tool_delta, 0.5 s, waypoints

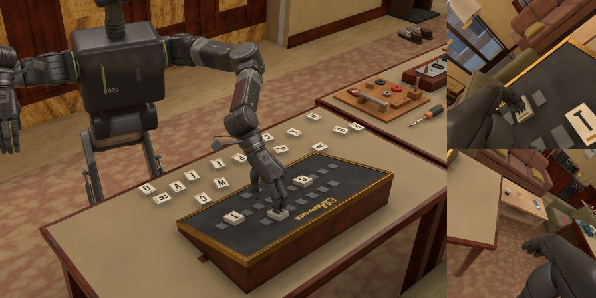R -572 779 1233, 0 100 0, 22 0 -97, 96, tips 15 -12 123, 21 106 124, 4 106 125, -13 107 122, -28 104 102. L 116 890 1091, 8 99 -12, -62 15 77, 65, tips 15 -6 124, 23 -85 125, 6 -86 125, -10 -40 66, -21 -39 59. Base. Camera 996, 0 55 83, 100 0 0

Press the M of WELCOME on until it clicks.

R501501500500500500500 L498502525497499500504t500500500i501496501m501496502r500500500l500500500 B500500500
